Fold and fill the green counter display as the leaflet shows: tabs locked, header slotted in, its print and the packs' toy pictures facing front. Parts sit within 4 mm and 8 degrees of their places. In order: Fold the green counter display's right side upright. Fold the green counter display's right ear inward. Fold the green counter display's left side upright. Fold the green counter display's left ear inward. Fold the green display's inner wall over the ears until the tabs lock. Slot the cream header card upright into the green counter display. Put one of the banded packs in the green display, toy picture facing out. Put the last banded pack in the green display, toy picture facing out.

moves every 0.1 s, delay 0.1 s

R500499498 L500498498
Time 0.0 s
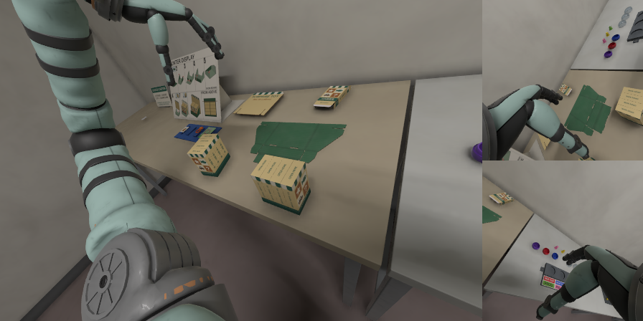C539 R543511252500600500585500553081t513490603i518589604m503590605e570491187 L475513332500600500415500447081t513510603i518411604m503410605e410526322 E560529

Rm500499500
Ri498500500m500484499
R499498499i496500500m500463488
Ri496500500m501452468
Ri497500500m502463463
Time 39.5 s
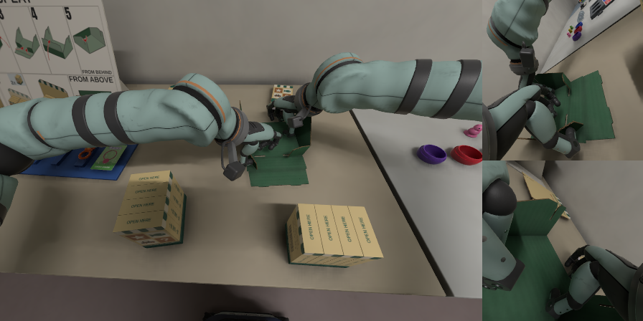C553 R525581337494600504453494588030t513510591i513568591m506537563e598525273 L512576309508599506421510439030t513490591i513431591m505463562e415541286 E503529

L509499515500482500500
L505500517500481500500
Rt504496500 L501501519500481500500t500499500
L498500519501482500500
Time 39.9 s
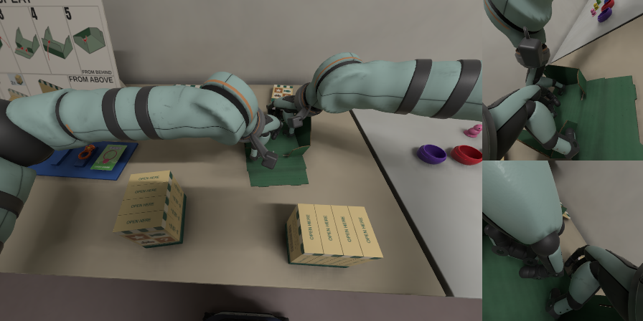C553 R525581337494600504453494588030t513510591i513568591m506537563e598525273 L515577317506600508441510420030t512490591i513431591m505463562e423539289 E503529

L494501517501482500500
Rt503496501 L491501515500482500500
L489501513500483500500
L489500510500485500500
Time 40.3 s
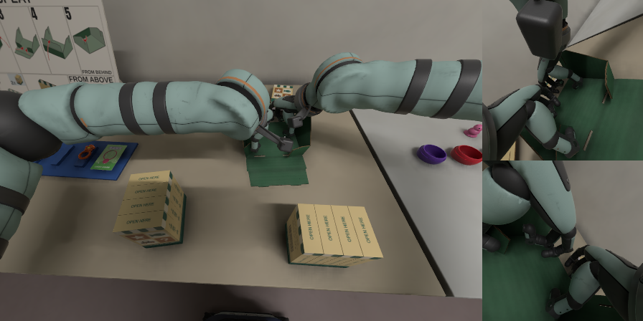C553 R525581337494600504453494588030t513510591i513568591m506537563e598525273 L512577324504599510466510407030t512490591i513431591m505463562e427536290 E503529

L493500505500491500500t501500500
L499500501501498500500
Rt503495500 L506499493501507500500
L511498486500513500500
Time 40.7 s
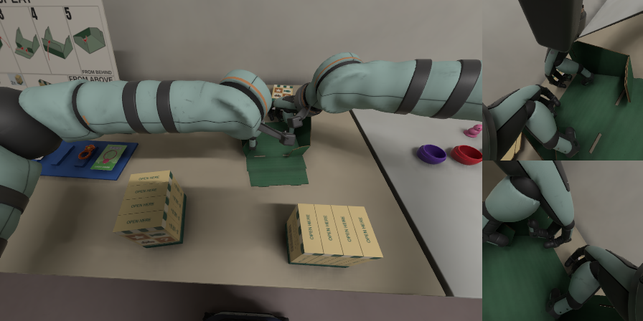C553 R525581337494600504453494588030t512510591i513568591m506537563e598525273 L510577326503599511474511404030t513490591i513431591m505463562e428535290 E503529

L510497481499515500500t499500500
L506496479500515500500
L500493481500508500500
L495490483499500500500
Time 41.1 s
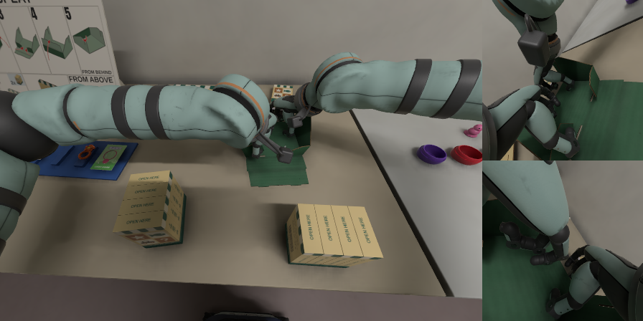C553 R525581337494600504453494588030t512510591i513568591m506537563e598525273 L514576317505599510455511411030t513490591i513431591m505463562e426536289 E503529

L493485477500496500500
L493483469502496499500
L493496463502497499500
L493511463501497500500
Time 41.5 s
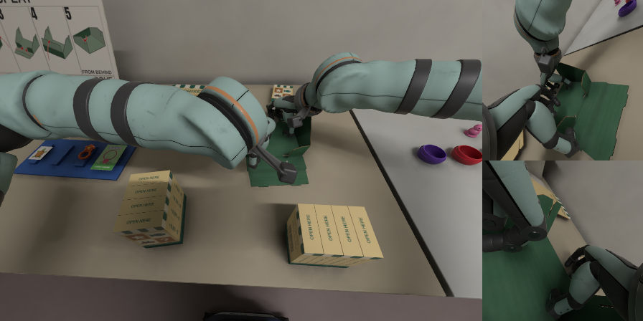C553 R525581337494600504453494588030t512510591i513568591m506537563e598525273 L511571306506599512459513410030t513490591i513431591m505463562e424530288 E503529

L496519476
L499521490500499500500
L500514498
L500505500
